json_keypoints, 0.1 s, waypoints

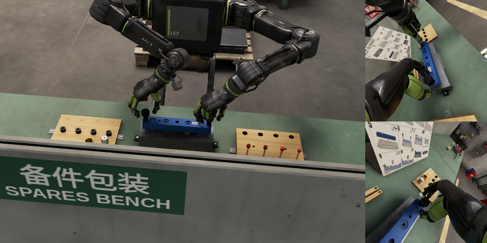R 505 -102 937, 0 -1 -100, 28 -96 1, 43, tips 14 18 124, 24 76 125, 6 75 125, -10 40 65, -22 40 57. L 506 118 935, 0 1 -100, -15 99 1, 43, tips 16 -18 124, 24 -76 125, 6 -76 125, -10 -40 65, -22 -40 57. Base. Camera 1546 74 1869, -73 -3 -68, -8 100 4
{"right": {"points": [504.7, -101.5, 1057.0, 496.1, -72.0, 936.8, 513.5, -132.1, 937.1], "thumb": [13.8, 18.1, 123.9], "index": [24.1, 75.9, 125.3], "middle": [6.2, 75.4, 125.1], "ring": [-10.0, 40.3, 64.7], "little": [-21.8, 39.8, 57.3]}, "left": {"points": [506.6, 117.3, 1055.1, 501.5, 149.1, 935.3, 510.9, 87.2, 934.9], "thumb": [16.2, -18.4, 124.4], "index": [23.6, -76.0, 125.5], "middle": [5.9, -76.0, 125.1], "ring": [-9.8, -40.3, 64.6], "little": [-21.9, -40.2, 57.3]}, "base": [0.0, 0.0, 0.000]}

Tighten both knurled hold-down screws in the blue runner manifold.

{"right": {"points": [502.7, -103.3, 1057.0, 477.3, -85.7, 936.8, 528.6, -122.8, 937.1], "thumb": [14.4, 17.8, 124.7], "index": [24.0, 75.6, 125.3], "middle": [5.5, 76.1, 125.0], "ring": [-10.0, 40.4, 65.4], "little": [-20.9, 38.6, 59.6]}, "left": {"points": [504.0, 119.7, 1057.1, 481.4, 141.5, 937.2, 526.7, 98.5, 937.0], "thumb": [15.8, -18.5, 124.8], "index": [24.1, -75.9, 125.5], "middle": [5.8, -75.2, 124.8], "ring": [-9.9, -40.4, 65.2], "little": [-21.0, -39.9, 59.0]}, "base": [0.4, 0.0, 0.000]}
